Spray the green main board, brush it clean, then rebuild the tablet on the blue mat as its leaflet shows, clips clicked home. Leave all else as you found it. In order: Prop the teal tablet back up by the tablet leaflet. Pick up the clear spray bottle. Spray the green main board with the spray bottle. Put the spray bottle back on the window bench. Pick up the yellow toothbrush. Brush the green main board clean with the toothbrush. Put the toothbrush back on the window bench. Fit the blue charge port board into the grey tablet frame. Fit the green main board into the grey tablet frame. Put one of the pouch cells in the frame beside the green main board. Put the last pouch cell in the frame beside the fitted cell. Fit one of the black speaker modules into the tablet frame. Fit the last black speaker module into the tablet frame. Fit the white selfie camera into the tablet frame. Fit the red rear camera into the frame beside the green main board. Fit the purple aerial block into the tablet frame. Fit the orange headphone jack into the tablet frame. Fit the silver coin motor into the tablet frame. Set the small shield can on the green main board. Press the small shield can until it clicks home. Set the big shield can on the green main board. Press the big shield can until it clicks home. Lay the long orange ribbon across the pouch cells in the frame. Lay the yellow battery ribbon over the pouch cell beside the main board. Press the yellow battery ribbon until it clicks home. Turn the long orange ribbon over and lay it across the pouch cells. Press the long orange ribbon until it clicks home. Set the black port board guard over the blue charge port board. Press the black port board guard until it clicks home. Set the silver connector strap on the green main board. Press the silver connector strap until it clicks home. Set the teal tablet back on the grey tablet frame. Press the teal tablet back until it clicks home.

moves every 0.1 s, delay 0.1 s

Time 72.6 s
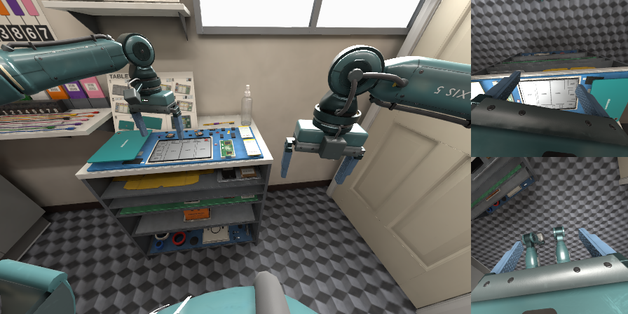C537 R543565316500600499599500484110e609520279 L445562355500600499401500516110e398516298 E510537

hold
E492507
E475523
E460537
E461536
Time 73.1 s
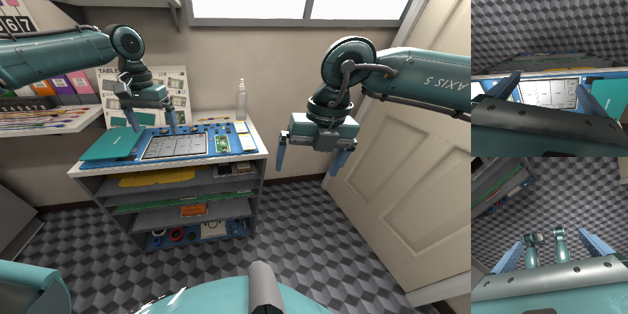C541 R536564320500600499600500492110e605519288 L436560351500600499400500508110e393515290 E505541

hold
hold
hold
hold
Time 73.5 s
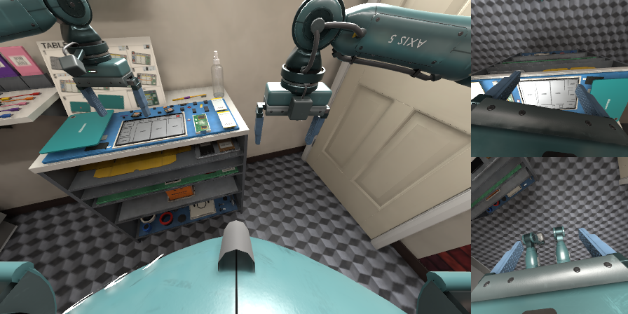C545 R528562323500600499600500500110e599517298 L425558346500600499400500500110e388513281 E500546

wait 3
B501501501
B505504503
B510509506
B515514509
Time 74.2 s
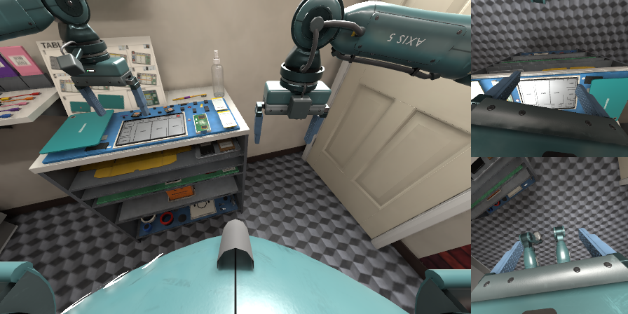C546 R528562323500600499600500501110e599517298 L425558346500600500400500500110e387513281 E500546

B520519512
B524523514
B528527517
B532530519
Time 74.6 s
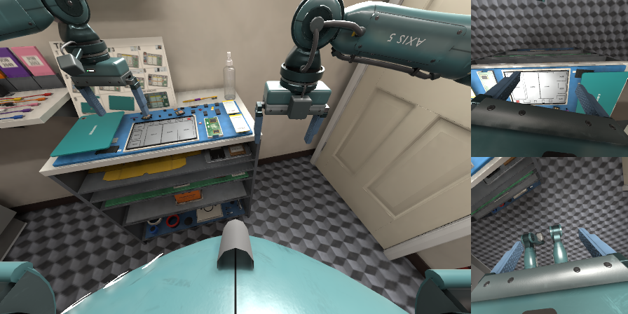C546 R528562323500600499600500501110e601517296 L425558346500600500400500500110e389513280 E500546

B535533521
B537535523
B538537524
B540539525
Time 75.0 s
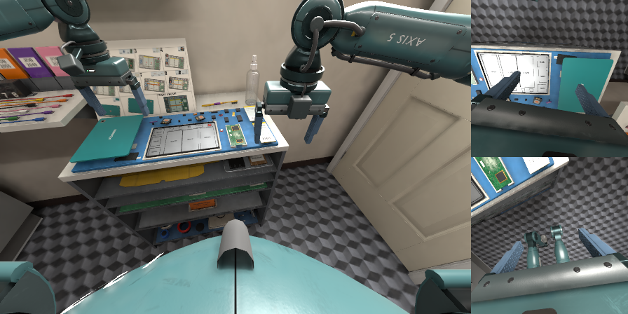C546 R528562323500600499600500501110e601517295 L425558346500600499400500500110e390513280 E500546

B541539525
B541539525
B540538525
B539538524
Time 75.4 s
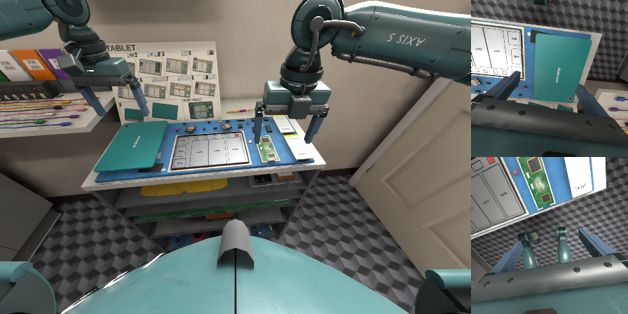C546 R528562323500600499600500501110e601517295 L425558346500600499400500499110e390513280 E500546

B537535522
B534533521
B531529519
B527526517
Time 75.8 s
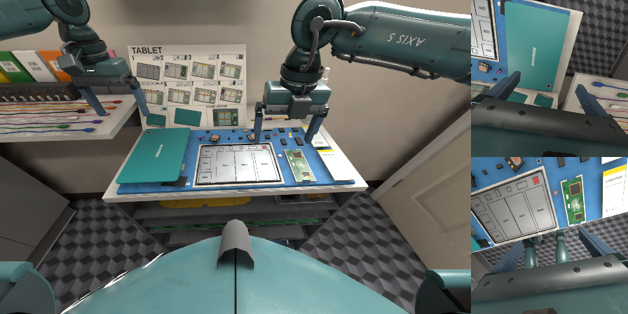C546 R528562323500600499600500501110e599517298 L425558346500600499400500500110e388513281 E500546

B523522514
B519518512
B514513509
B509508506
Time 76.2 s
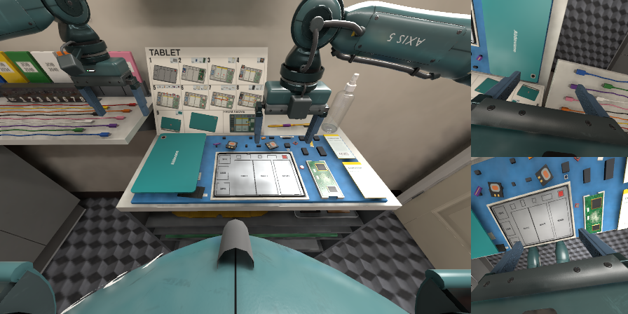C546 R528562323500600499600500501110e600517297 L425558346500600499400500500110e389513281 E500546

hold
hold
hold
hold
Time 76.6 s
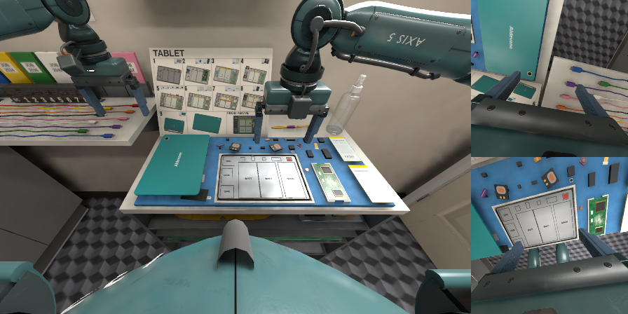C546 R528562323500600499600500501110e599517298 L425558346500600499400500500110e387513281 E500546

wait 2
L501500501
L502501503502500499500
L504502505504499498500
L506502507505499497500
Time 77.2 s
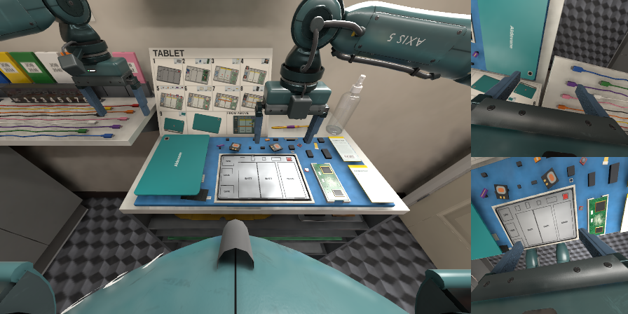C546 R528562323500600499600500501110e599517298 L425558346500600500400500500110e388513281 E500546

L508502510506499496500
L510502513507499495500
L512501514508499494500e499500499
L514500516510498493500e498499497
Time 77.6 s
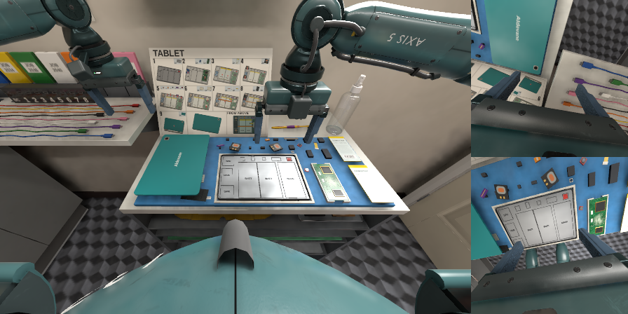C546 R528562323500600499600500501110e599517298 L429559351507599511400507498110e387514281 E500546

L516499518512498491500e497501497
L517498519512498490500e497504498
L519496521513498489500e497504498
L521493522514498488500e497504498
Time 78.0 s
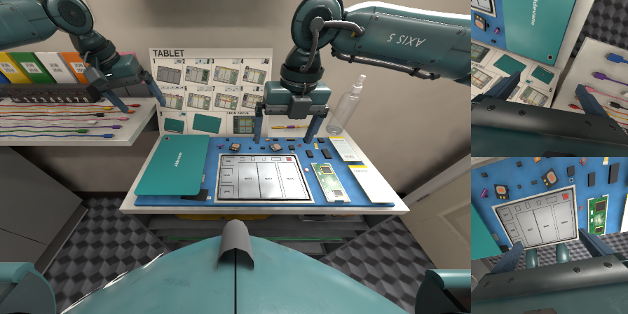C546 R528562323500600499600500501110e599517298 L435559358517595525402519497110e386515280 E500546

L522490521515498487500e496504497
L523487521516498486500e496504497
L524483520517498484500e496504497
L525479519517498483500e495505496
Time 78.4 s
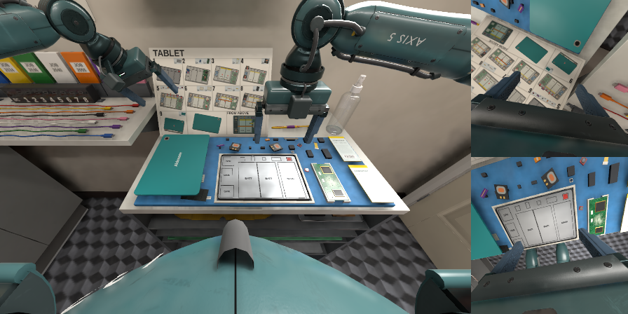C546 R528562323500600499600500501110e599517298 L445555367533583545407537500110e385516280 E500546

L525475517517499481500e495507497
L524471515518500481500e496506497
L522468513520501483500e496504496
L519468511525504489500e497503497
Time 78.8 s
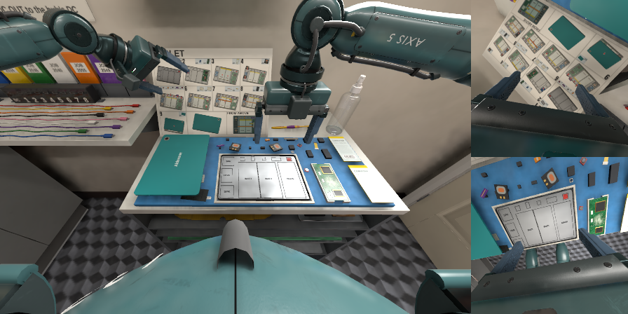C546 R528562323500600499600500501110e599517298 L456543375553554566422561513110e383519278 E500546

L516474511532508502500e499500499
L513486509537512518500e502498502
L512497506538513531500e504496504
L510505503537513537500e505494504
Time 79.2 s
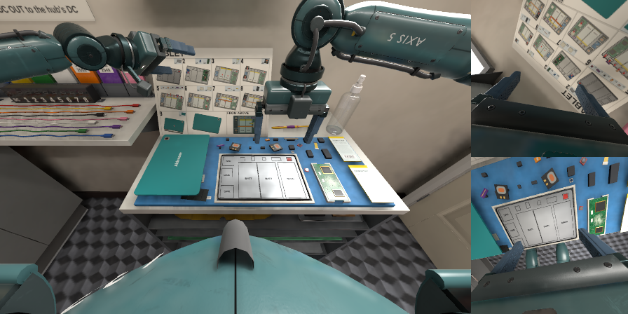C546 R528562323500600499600500501110e599517298 L462535379559528576422545544110e383519278 E500546

L512507500536515539500
L515507496536517538500
L520504490537519536500
L527498482538523533500
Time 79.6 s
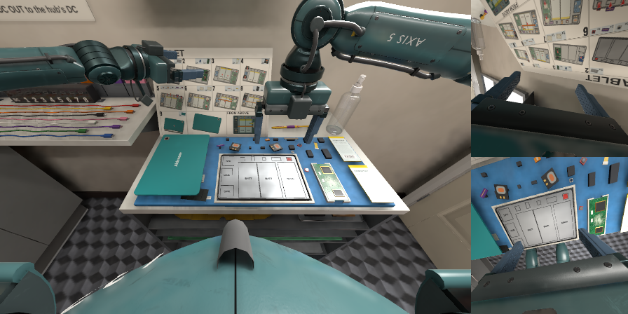C546 R528562323500600499600500501110e599517298 L469537378565519574436461566110e386516280 E500546

L535489472539527528500e504495503
L540482461540531523500e502500503
L540483450539534519500e501502502
L536485442538536518500e501501501
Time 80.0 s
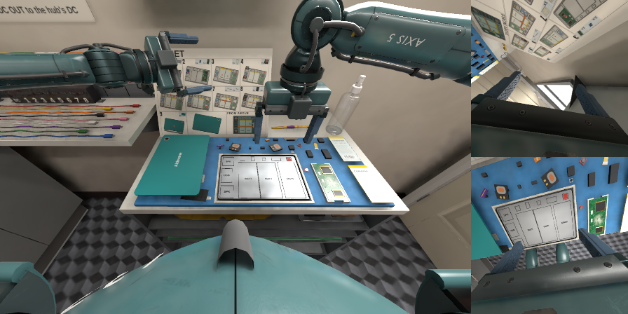C546 R528562323500600499600500501110e599517298 L484533365585511551486411543110e387515281 E500546

L530492437538537518500e500502501
L519503439536535518500e501502502
L509513443533534518500e500502501
L500521448532534519500e501502502
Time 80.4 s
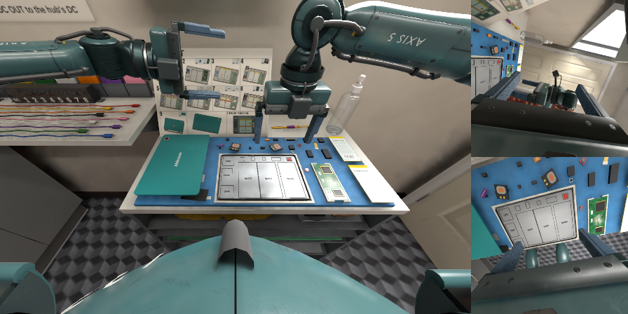C546 R528562323500600499600500501110e599517298 L494530342598517514518402495110e387515282 E500546

L492526455530532520500e501502502
L484528464528530521500e501502502
L477530473526528521500e501502502
L472530481524526522500e501501502
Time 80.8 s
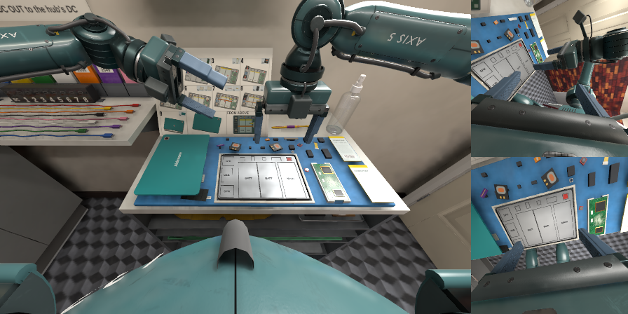C546 R528562323500600499600500501110e599517298 L490542321584550480529428437110e387516282 E500546

L469527488521523522500e501501502
L467523495519520521500e500501501
L465520501518518521500e501502502
L465516505516516520500e501500501
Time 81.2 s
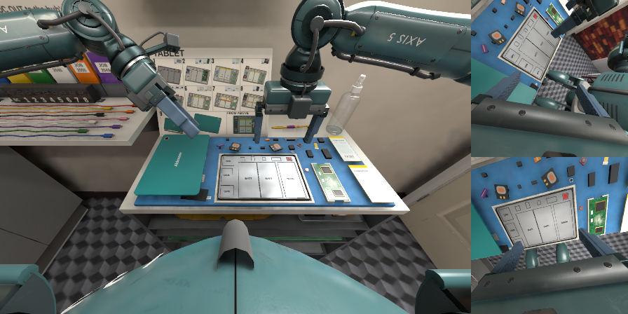C546 R528562323500600499600500501110e599517298 L478552317560577476522456413110e387517283 E500546

L466512507514514520500e501500501
L468508508512512519500e501500501
L470505509511510517500e501500501
L473502509509508515500e500499500
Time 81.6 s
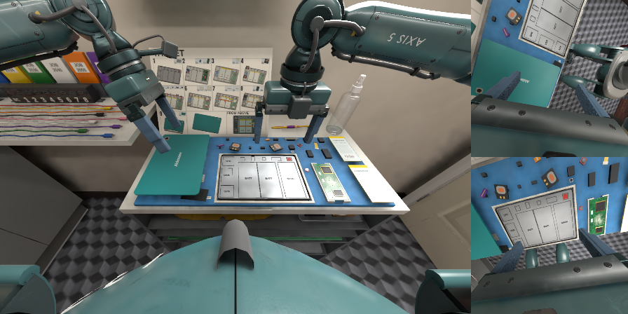C546 R528562323500600499600500501110e599517298 L464557319531594485511481402110e387517283 E500546

L475500509508506514500e500501501
L479499508507505512500e501500501
L482498507506504510500e501500501
L485498505504503509500e501500501
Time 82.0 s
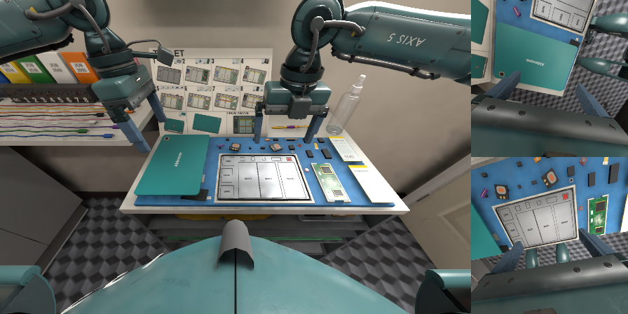C546 R528562323500600499600500501110e599517298 L453558323510599495503495400110e387517283 E500546

L489498504503502507500e501500501
L493499503502501504500
hold
L499500500
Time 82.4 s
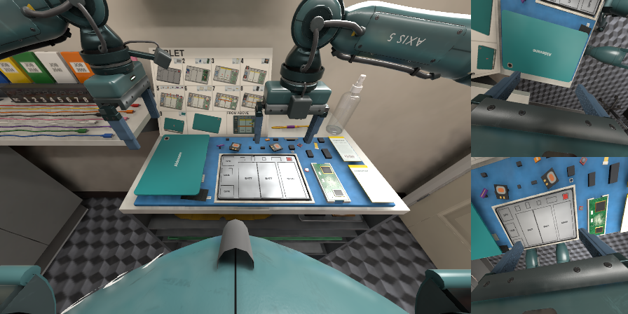C546 R528562323500600499600500501110e599517298 L448557325500600500500500400110e387517283 E500546

hold
hold
R494495500500506500500 L494495505
R486491501500513500500 L486493512
R475492502500523500500 L475506523
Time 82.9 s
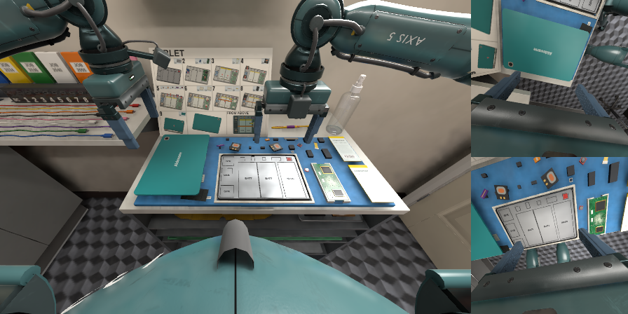C546 R527561323500600499600500497110e598517298 L447556326500600500500500400110e387517283 E500546

R466497502500532500500 L467525531
R461501503500537500500 L467542530500500501500
R460504503500539500500e465488510 L474549522
R460508502500539500500e464489508 L485543513
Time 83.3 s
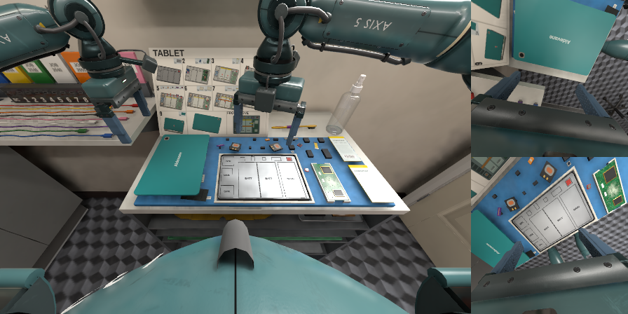C546 R512560324500600499587499450110e583511304 L434568338500600499500499400110e385525282 E500546

R459511502500539501500 L493532506
R459514503501539501500 L498517502
R460517503501539501500
R461523503500538500500
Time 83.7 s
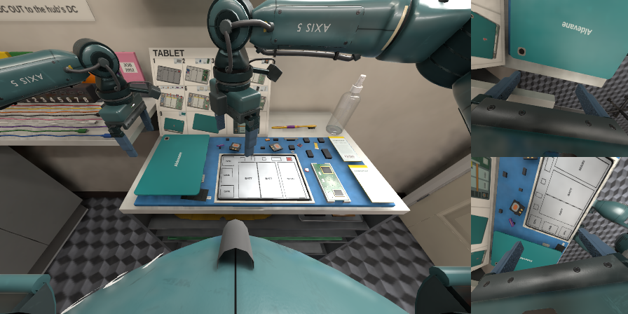C546 R497564325500600499551499414110e570509306 L431579340500600499500499400110e384528282 E500546

R464529503500535500500
R475529502501525500500
R487524501501513501500
R495514500500505501500
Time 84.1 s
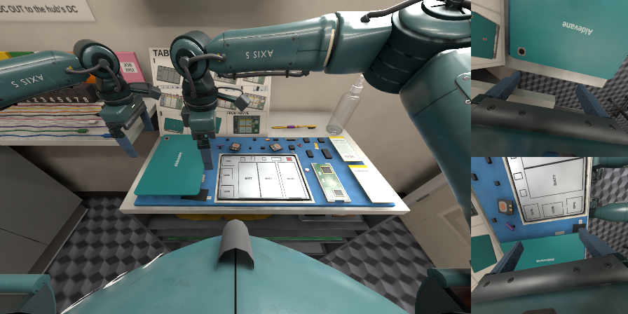C546 R482575326501600499505499400110e556512308 L431579340500600500500500400110e384528282 E500546

hold
hold
R500500500
R500501500 L500502500
R500508500 L500509500
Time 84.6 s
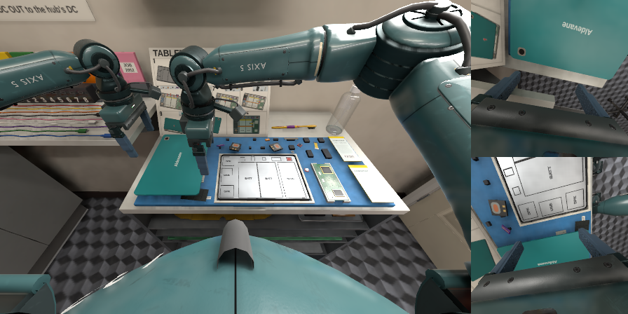C546 R481579326500600499501499400110e554514309 L431579340500600500500500400110e384528282 E500546

R500516500e498503501 L500517500
R499521500e496506502 L500521500499501500500
R499520500501500500500 L501521500
R499517500 L501517500500500500500
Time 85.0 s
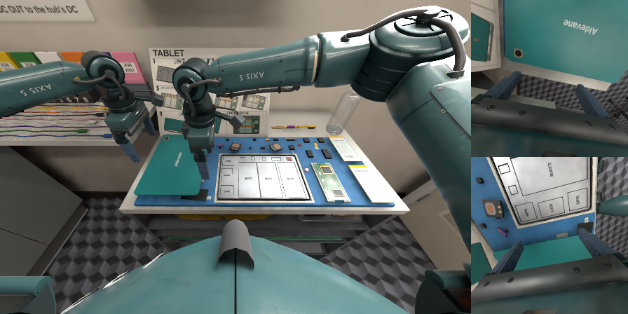C546 R481584326500600500501500400110e554516309 L431585340500600499500499400110e383530282 E500546

R499512500 L502512500
R497507500 L503507500
R496503500 L504504500
R494501500 L505501500
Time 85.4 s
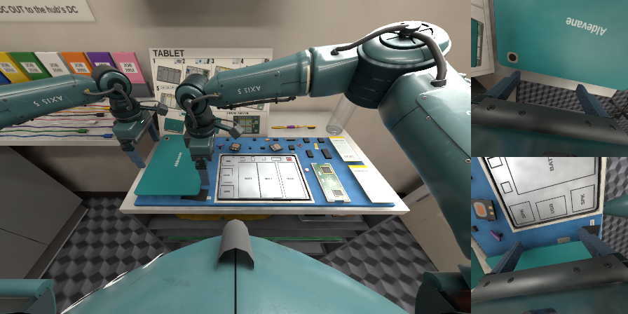C546 R480590326500600500501500400110e552519310 L432591340500600499500499400110e384532283 E500546

R493500500 L506500500
L505499500
hold
hold
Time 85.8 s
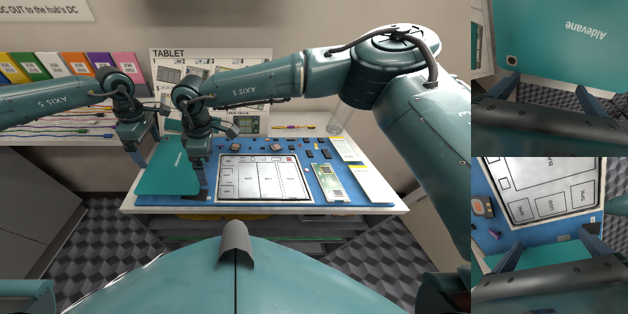C546 R479590326501600500500500400110e551519310 L433591340499600499500499400110e384532284 E500546

R495492499 L505492499
R495484501 L505484501
R498479510502499502500 L508477509503500498500
R503478521506499502500 L513475520507500498500e509488508
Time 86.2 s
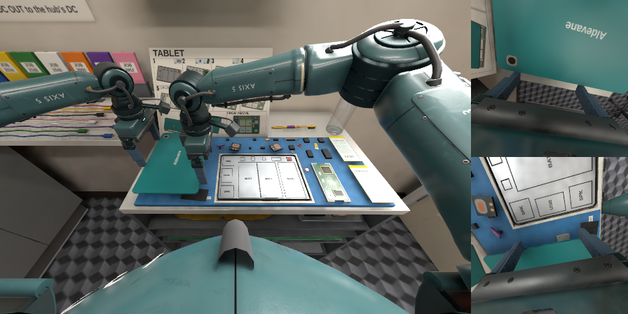C546 R479587326502600500500500400110e551517309 L433588341498600499500499400110e385531284 E500546

R511478530512499502500 L521472529513500499500e512485510
R517478535517499502500 L527470533517500499500
R521479537520499502500 L532469534521500498500
R523481537522499502500 L533470534522501498500
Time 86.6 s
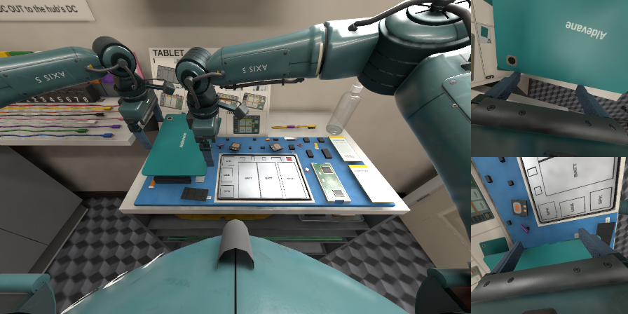C546 R484579337502599516500516401110e556511308 L439576352497599515500515401110e389526288 E500546

R524483537523498502500 L534472533523501498500
R524484537523498502500 L534474531523501498500
R523486537523498502500 L535477530524501498500
R524488537523498502500e519491493 L535479530524501499500
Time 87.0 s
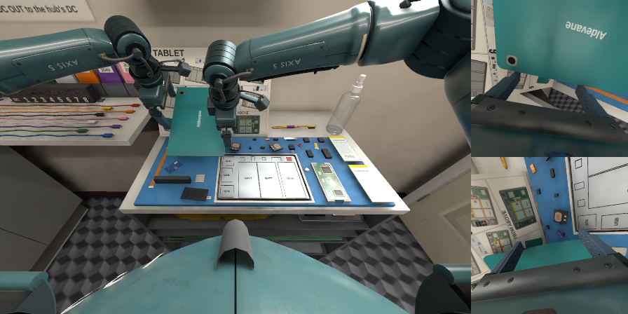C546 R498571355501586550500550414110e568505304 L452564368497587549500549413110e396522293 E500546

R523490537522498501500 L535482530523501499500
R523491538522498501500 L534484530523501498500
R522496540522498501500 L534489531523502498500
R521500540521498501500 L532494531522502499500
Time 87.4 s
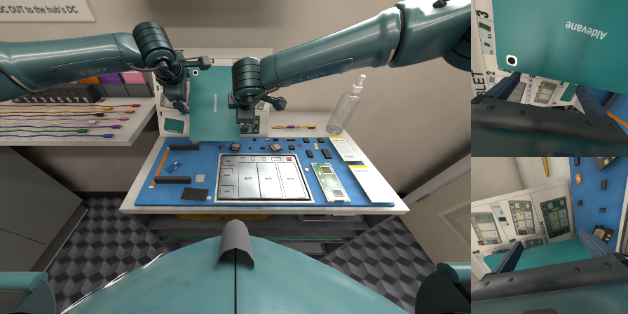C546 R508568370501569572500572431110e574504303 L462558379497570572500572430110e402522297 E500546

R514506531515498501500 L525502525516502499500
R505509521509498501500 L517507517509502499500
R499506511 L510506508
hold
